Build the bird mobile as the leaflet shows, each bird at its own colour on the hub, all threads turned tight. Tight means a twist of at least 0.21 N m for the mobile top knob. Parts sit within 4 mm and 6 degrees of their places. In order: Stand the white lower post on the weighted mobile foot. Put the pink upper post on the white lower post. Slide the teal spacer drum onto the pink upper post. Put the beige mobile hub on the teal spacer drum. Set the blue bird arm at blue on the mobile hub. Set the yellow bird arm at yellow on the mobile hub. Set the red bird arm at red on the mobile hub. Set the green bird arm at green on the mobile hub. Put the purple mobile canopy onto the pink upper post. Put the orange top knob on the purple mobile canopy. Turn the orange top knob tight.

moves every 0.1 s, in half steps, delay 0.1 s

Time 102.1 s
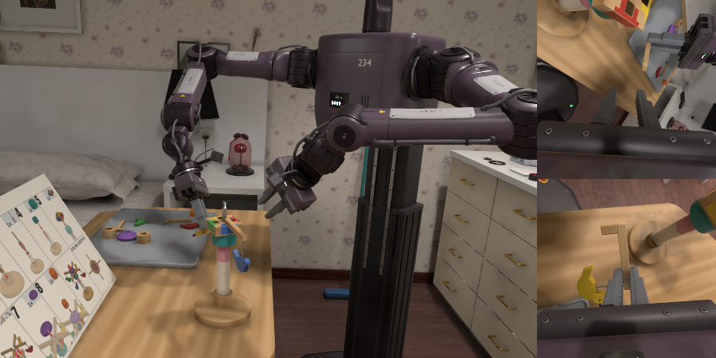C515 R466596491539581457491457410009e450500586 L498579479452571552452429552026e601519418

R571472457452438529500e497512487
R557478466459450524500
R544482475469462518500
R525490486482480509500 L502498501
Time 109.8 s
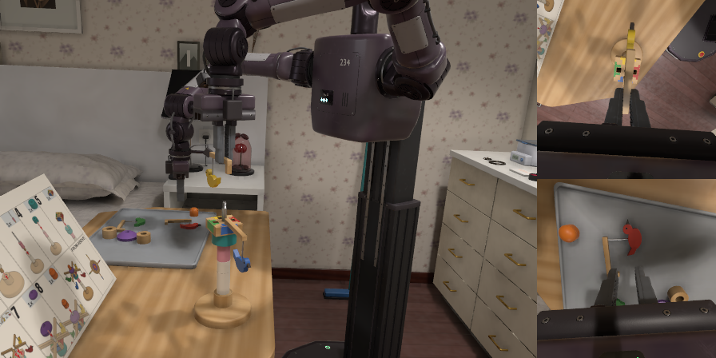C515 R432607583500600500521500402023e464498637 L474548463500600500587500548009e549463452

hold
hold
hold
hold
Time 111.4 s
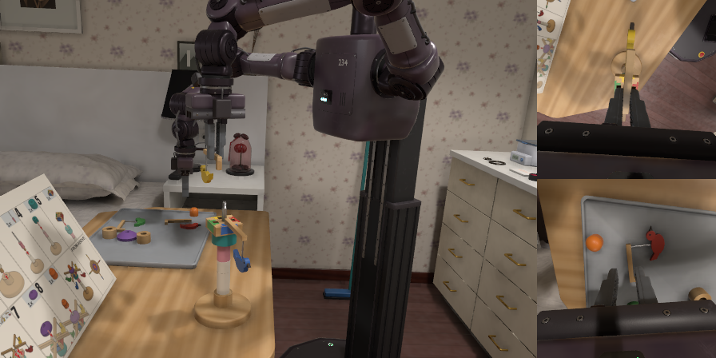C515 R434607590500600500517500401023e468498644 L471549468500600500589500545009e544463456

L508550497
L507568495
L507574495
L508568497499498502500
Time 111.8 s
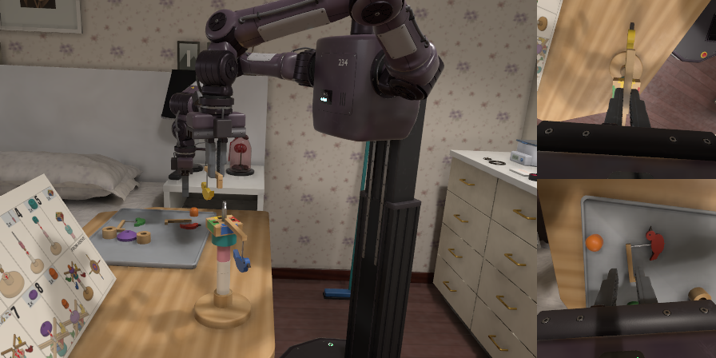C515 R434607590500600500517500401023e468498644 L472560468500600500589500545009e543467453

L508556497
L505542498
L503530499e487512504
L503514499
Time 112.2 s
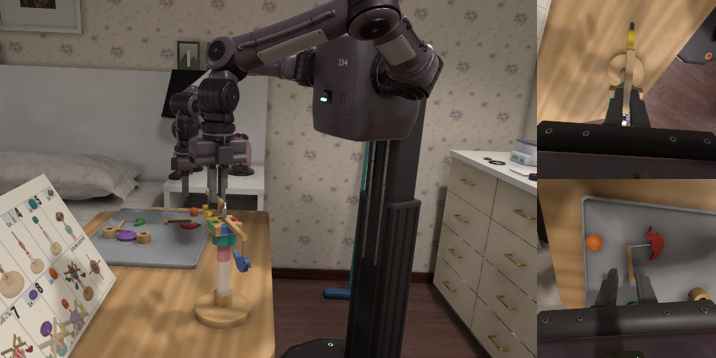C515 R434607590500600500517500401023e468498644 L472572467500600500589500546009e541474451

L503502499502500501500
hold
hold
hold
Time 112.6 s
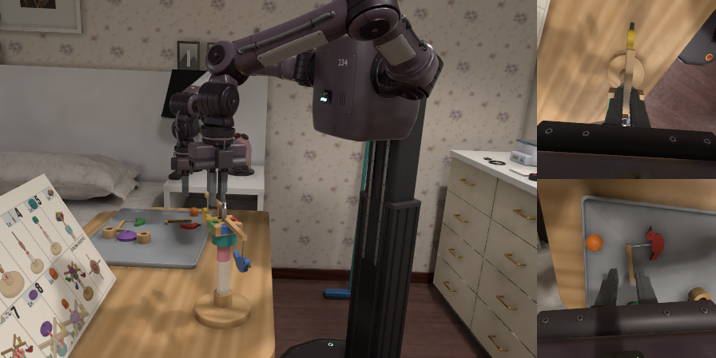C515 R434607590500600500517500401023e468498644 L472573467499600501589500546009e541474451

hold
L504498500
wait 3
L502500501
L502502501
L502506501
L504510500e491516500
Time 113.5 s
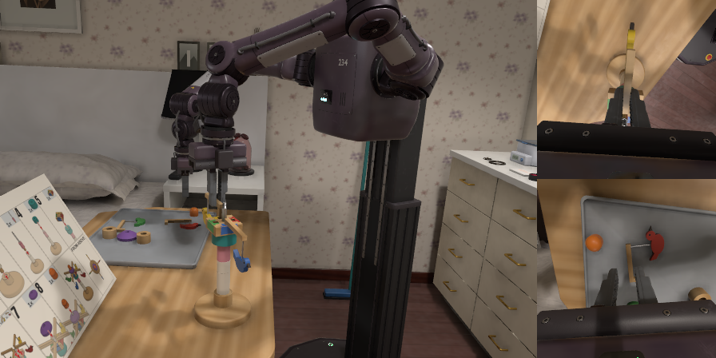C515 R434607590500600500517500401023e468498644 L472573467500600501589500546009e541474451

L504512500e493522496
L503510499e493522496
L503508499
L503510499
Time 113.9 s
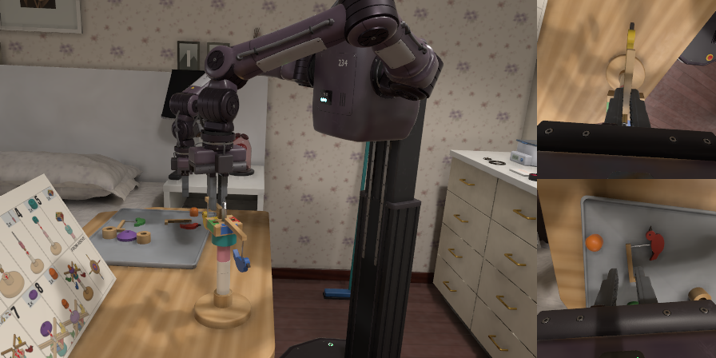C515 R434607590500600500517500401023e468498644 L472576467500600501589500546009e540478450

L503510499500500500500
L504510500
L504508502
hold
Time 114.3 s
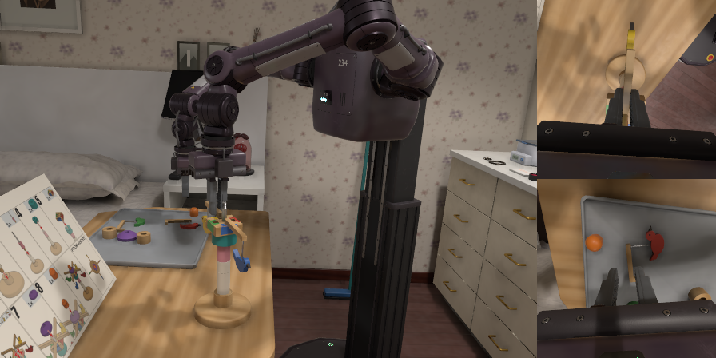C515 R434607590500600500517500401023e468498644 L472578467500600501589500546009e540479450

hold
L503500499500500500514
hold
hold
hold
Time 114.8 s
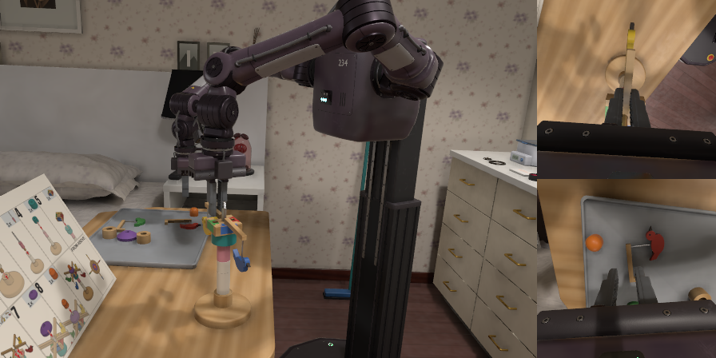C515 R434607590500600500517500401023e468498644 L472579468500600500589500546009e540479450

hold
hold
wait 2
R502516496 L506470505512478504503
R503536495e489528486 L510444512523452507500
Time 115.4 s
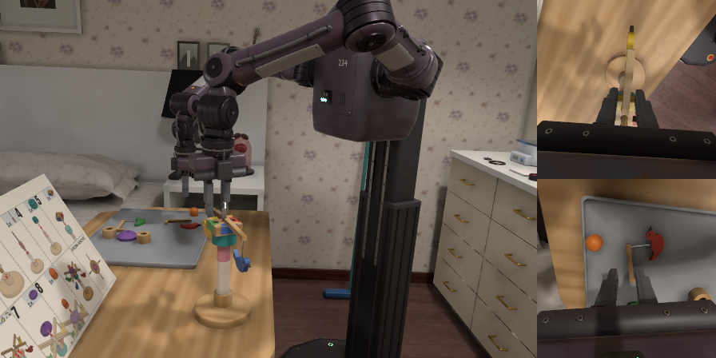C515 R434607590500600500517500401023e468498644 L472579468500600501589500546023e540479450

R505544494500498500500 L521440520535430506500
R504542496 L529446530546416503500e582528445
R502536496 L533448537553410497500e589534448
R501530498 L537450541556412490500
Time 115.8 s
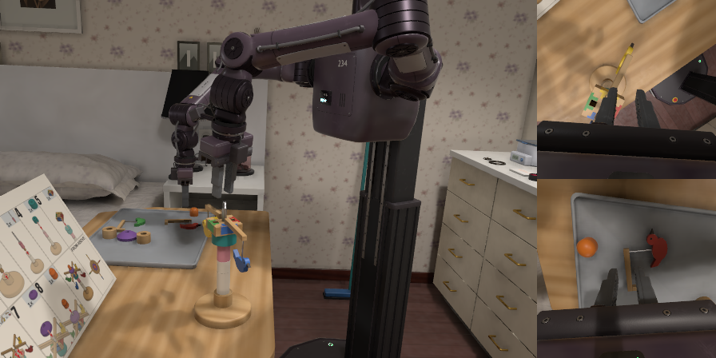C515 R434616589500600500518500402023e466503641 L475567472489597523557487581026e555482440

R502516501 L539454542560416483500
L539454542563420478500
L538458539560430474500
L532464534553444475500
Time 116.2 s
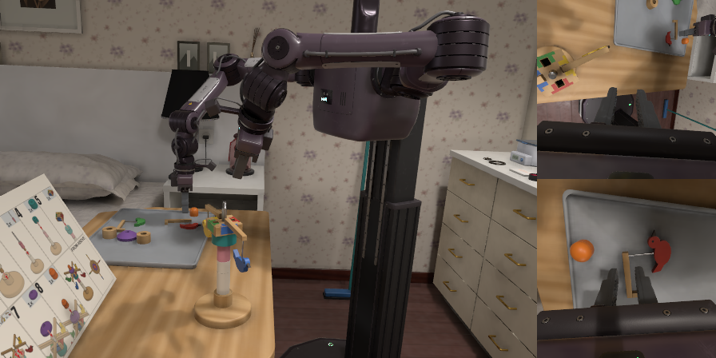C515 R434620589500600500518500402023e465505640 L482558480476584548503451587026e576492432

L519480521533468483500
L507494508
hold
hold
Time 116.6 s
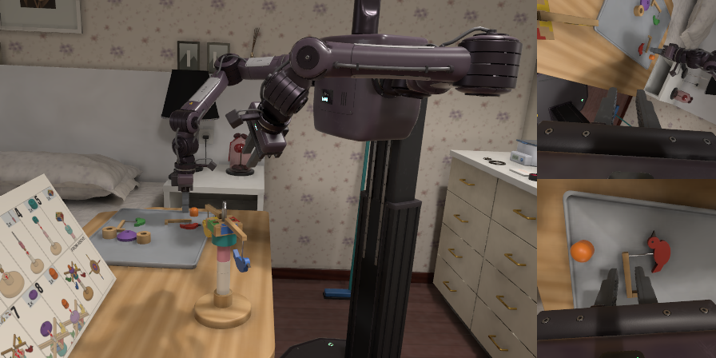C515 R434620589500600500518500402023e465505639 L488552486468571563468429563026e586497431

hold
L504498500
R504498502
R504498502 L504498502
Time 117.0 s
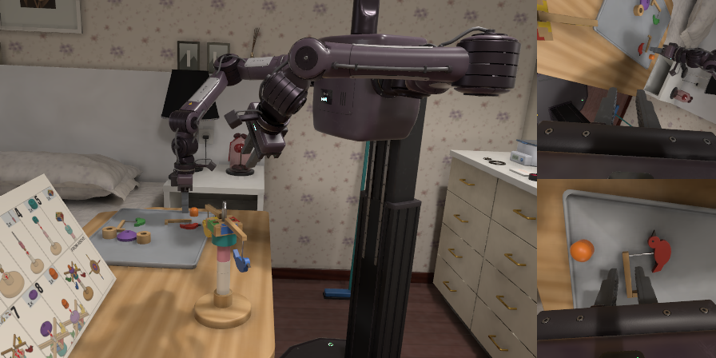C515 R434620589500600500518500402023e465505640 L487552486469571563468429563026e586497431

R503498504
hold
hold
hold
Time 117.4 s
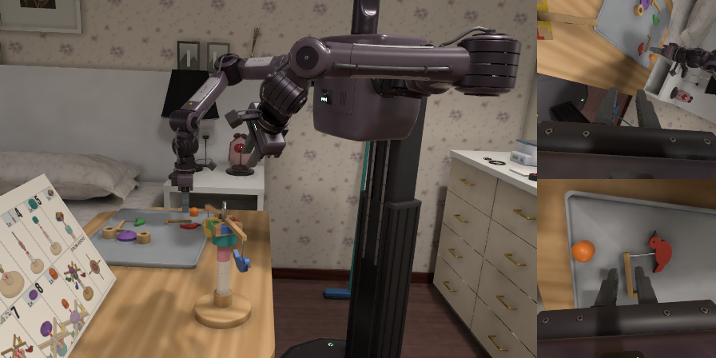C515 R434620589500600500518500402023e466505640 L487552486469571563468429563026e586497431

R503520499500498500500
R504540497
R503542499
R500530500500500500477
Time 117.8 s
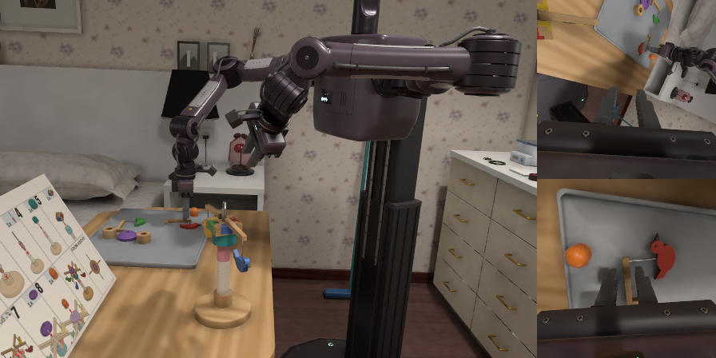C515 R434626589500600500519500402023e465507638 L488552486469571563468429563026e586497431

R503516499
hold
R502500501
hold
